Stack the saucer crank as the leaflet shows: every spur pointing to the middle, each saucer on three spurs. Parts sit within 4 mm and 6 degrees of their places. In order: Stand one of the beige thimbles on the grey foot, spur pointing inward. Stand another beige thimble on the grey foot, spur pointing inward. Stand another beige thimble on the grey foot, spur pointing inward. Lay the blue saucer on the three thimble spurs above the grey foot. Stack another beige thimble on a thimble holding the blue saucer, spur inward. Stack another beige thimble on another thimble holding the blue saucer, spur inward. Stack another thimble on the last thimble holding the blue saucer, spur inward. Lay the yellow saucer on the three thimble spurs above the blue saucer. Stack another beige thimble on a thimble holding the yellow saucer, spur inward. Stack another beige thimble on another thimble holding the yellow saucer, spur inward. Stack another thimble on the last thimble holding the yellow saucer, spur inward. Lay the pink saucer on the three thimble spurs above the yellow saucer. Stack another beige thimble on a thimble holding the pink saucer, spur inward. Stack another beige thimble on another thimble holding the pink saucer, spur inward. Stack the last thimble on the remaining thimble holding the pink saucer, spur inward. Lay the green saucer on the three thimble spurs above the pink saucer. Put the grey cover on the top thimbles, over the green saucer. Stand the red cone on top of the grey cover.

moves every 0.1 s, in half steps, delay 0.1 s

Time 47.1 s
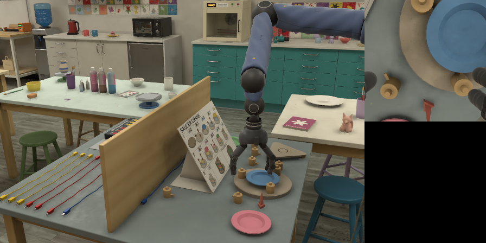C520 R561673573501600500599499514114t500428677i515566678m485565678e587531658

R453516441501490502500t500508500i500489500m500488500
R472516468499494503500t500508500i500489500m500488500
R490512487t500509500i500489500m500488500
Rt500509500i500488500m500488500
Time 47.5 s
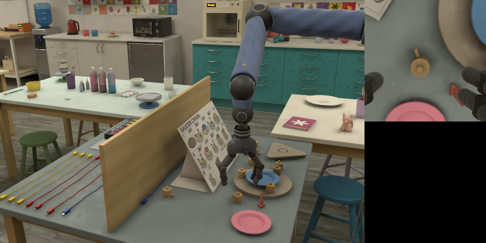C520 R552676562500600500598499521091t500438677i515552678m485550678e583535650

R501498497t500509500i500488500m500495500
Rt500509500i500495500m500495500
Rt500511500i500496500m500496500
Rt500511500
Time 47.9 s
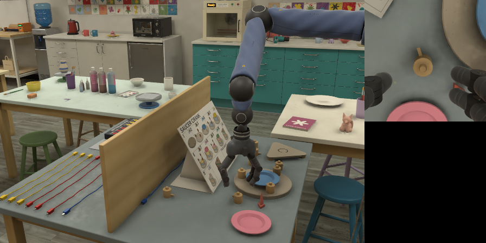C520 R552676562500600500598500521069t500449677i515541678m485541678e583535649

Rt500501499i500496499
Rt500503499i500494499m500495499
Ri500499500m500499500
Rt500507500i500498500m500497500
